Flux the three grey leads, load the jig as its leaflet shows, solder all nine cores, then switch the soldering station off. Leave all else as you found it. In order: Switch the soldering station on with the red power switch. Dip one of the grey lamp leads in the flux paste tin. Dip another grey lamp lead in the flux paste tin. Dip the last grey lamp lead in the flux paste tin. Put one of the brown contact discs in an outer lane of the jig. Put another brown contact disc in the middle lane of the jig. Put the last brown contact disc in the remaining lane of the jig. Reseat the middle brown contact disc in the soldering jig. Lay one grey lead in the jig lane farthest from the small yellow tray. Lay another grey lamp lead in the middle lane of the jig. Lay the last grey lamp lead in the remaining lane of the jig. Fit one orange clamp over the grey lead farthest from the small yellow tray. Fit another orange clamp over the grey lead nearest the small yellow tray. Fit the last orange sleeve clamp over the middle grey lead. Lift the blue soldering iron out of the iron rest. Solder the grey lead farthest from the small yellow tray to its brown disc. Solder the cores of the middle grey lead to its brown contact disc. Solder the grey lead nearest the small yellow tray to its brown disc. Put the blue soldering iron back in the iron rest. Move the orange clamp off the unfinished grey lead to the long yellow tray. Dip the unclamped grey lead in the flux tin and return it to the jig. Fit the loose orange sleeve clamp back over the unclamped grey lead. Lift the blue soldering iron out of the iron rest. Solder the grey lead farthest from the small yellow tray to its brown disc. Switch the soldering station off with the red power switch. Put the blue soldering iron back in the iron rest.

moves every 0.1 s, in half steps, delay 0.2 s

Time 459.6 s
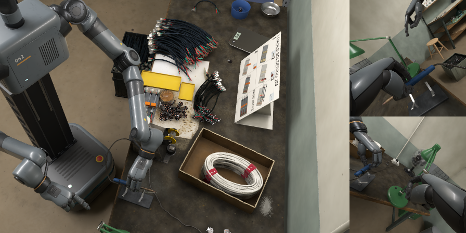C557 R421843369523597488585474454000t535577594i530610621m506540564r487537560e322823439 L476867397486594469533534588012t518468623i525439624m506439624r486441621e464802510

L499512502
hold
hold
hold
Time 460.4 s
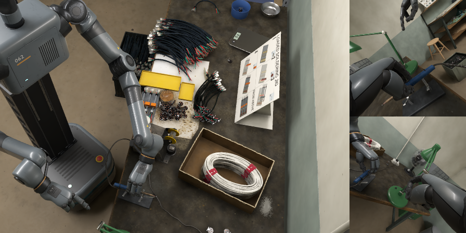C557 R421843369523597488585474454000t535577594i530610621m506540564r487537560e322823439 L476874397486594468534535587012t518468623i525439624m506439624r486441621e460804506

L498514499
L500504500
hold
Lt503465484r500505498
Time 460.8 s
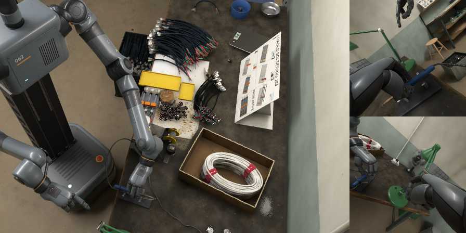C557 R421843369523597488585474454000t535577594i530610621m506540564r487537560e322823439 L476878397486594468535535587012t518468623i525439624m506439624r486441621e458804503

hold
L500502500
L500506500
L500508500
L499508502
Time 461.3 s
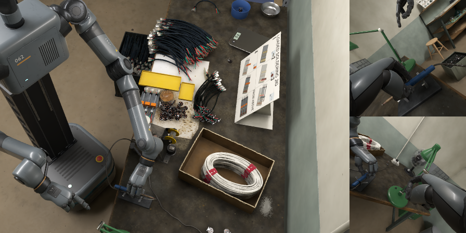C557 R421843369523597488585474454000t535577594i530610621m506540564r487537560e322823439 L476879397486594468535535587012t517468623i525439624m506439624r486441621e458803503

L499508502
L499508502
L498506499
L500506500
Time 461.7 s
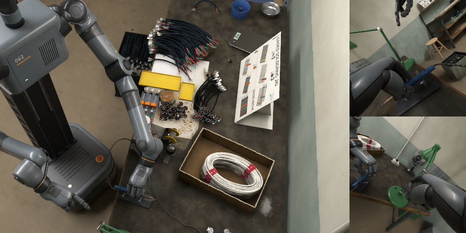C557 R421843369523597488585474454000t535577594i530610621m506540564r487537560e322823439 L476881397486594468535535587012t517468623i525439624m506439624r486441621e457803501

L500498500
hold
hold
hold
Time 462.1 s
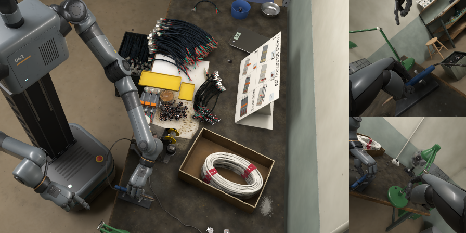C557 R421843369523597488585474454000t535577594i530610621m506540564r487537560e322823439 L476881397486594468535535587012t517468623i525440624m506439624r486441621e457803501

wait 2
L500500500t502474490i499515494m500510495r500503499
Lt500492498i500505499m500503499r500501500
Lt500501500i500499500m500499500r500499500
Lt500501500i500499500m500498500r500499500
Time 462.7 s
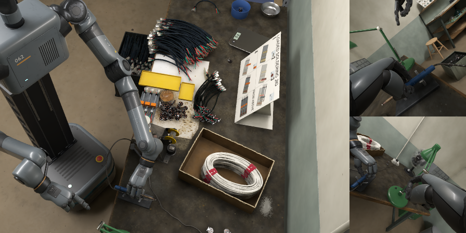C557 R421843369523597488585474454000t535577594i530610621m506540564r487537560e322823439 L476881397486594468535535587012t517468623i525439624m506439624r486441621e457803501

Lt500501500i500498500m500498500r500498500
Lt500501500i500498500m500497500r500497500
Lt500505499i501494499m500494500r499492500
Lt500512500i501489500m500488501r499490500
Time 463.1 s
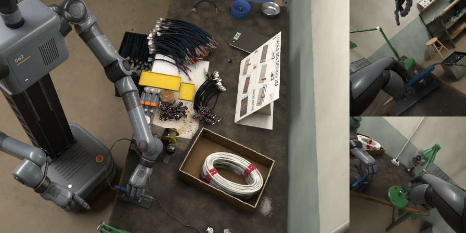C557 R421843369523597488585474454000t535577594i530610621m506540564r487537560e322823439 L476881397486594468535535587017t517471624i525437625m506437624r486439621e457803501

Lt500510500i501490500m500491500r499489500
Lt500506500m500494500
Lt500501500
hold
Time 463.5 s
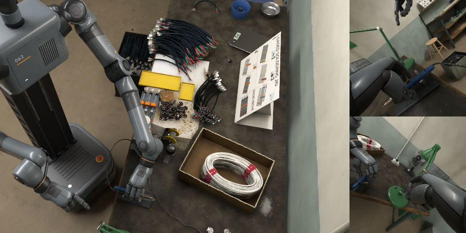C557 R421843369523597488585474454000t535577594i530610621m506540564r487537560e322823439 L476881397486594468535535587038t517481623i526427625m506427624r485428621e457803501

Lr500499500
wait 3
L499496502
L503482505
L505466510
L504448507
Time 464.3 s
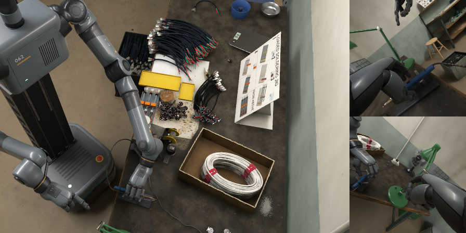C557 R421843369523597488585474454000t535577594i530610621m506540564r487537560e322823439 L476880397486594468535535587039t517482623i526426624m506425624r485425621e458804503

L499432502501500498500
L494416500505500497500
L488406505509498497500
L484408518519498493500
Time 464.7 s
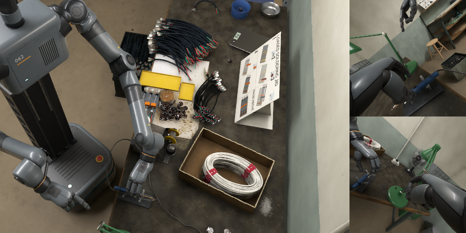C557 R421843369523597488585474454000t535577594i530610621m506540564r487537560e322823439 L477868399487594468535534587039t517482623i526426624m506425624r485425621e464803512

L481418534528498490500
L481422540533496487500
L482428538531496488500e535456515
L485442529524498491500
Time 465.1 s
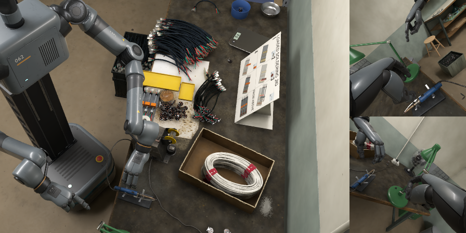C557 R421843369523597488585474454000t535577594i530610621m506540564r487537560e322823439 L474851403492598481536521591039t517481623i526426624m506425624r485425621e470798519

L490460520519498493500
L495480511
hold
hold
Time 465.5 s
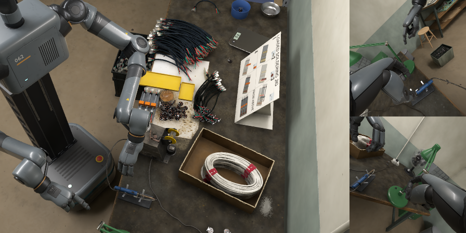C557 R421843369523597488585474454000t535577594i530610621m506540564r487537560e322823439 L471839410501600499534501594039t517481623i526426624m506425624r485425621e476791521

hold
hold
hold
hold
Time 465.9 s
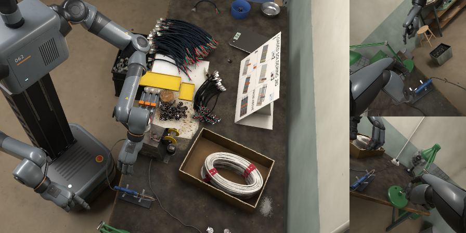C557 R421843369523597488585474454000t535577594i530610621m506540564r487537560e322823439 L471838411501600500534500594039t517481623i526426624m506425624r485425621e476790521

hold
hold
hold
hold
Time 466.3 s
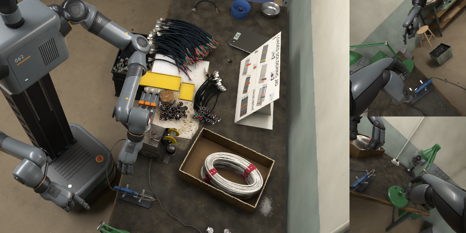C557 R421843369523597488585474454000t535577594i530610621m506540564r487537560e322823439 L471838411500600500534500594039t517481623i526426624m506425624r485425621e476790521

hold
hold
hold
hold
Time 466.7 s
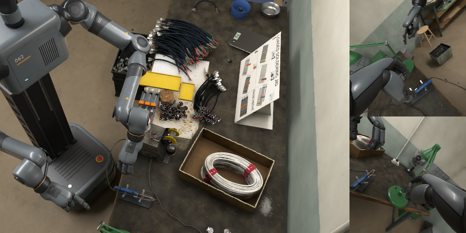C557 R421843369523597488585474454000t535577594i530610621m506540564r487537560e322823439 L471838411500600500534500594039t517481623i526426624m506425624r485425621e476790521

done
